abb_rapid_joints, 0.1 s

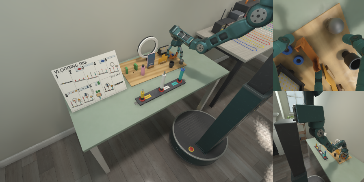R joints -7 32 65 -36 -92 -117, 538 -4 67, -19 0 -98, -45 89 9, 110, tips 0 -64 153, 54 31 153, -55 32 152. Torso joints 699. Base. Camera -229 865 846, 56 -34 -76, -51 -86 0
MoveAbsJ [-7.0,31.8,65.4,-35.6,-91.6,-116.7], vmax, fine, tool0;
g_MoveTo 109.8;
Set_thumb [0.0,-63.5,152.5];
Set_index [54.4,31.4,152.6];
Set_middle [-54.8,31.6,152.5];
Set_torso [699.3];
Set_base [0.0,0.0,0.0];

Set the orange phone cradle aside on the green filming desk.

MoveAbsJ [-7.0,31.7,65.4,-35.6,-91.6,-116.7], vmax, fine, tool0;
g_MoveTo 97.0;
Set_thumb [0.0,-53.5,152.5];
Set_index [47.4,27.4,152.6];
Set_middle [-47.8,27.6,152.5];
